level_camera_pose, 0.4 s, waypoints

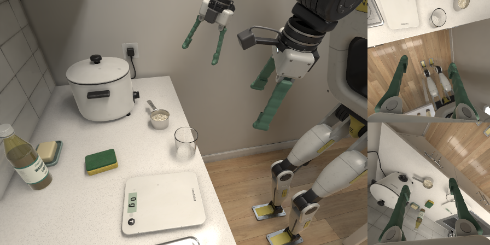R 66 281 737, -29 96 3, 83 27 -49, 112. L 187 273 404, -10 97 22, 16 -21 97, 116. Camera 1471, 1 64 77, 100 -2 0
R516570434471596503583527451112 L547568351490597522516479597116

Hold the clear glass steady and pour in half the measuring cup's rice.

R510584429451587504587549504112 L537582354482590539545472585116
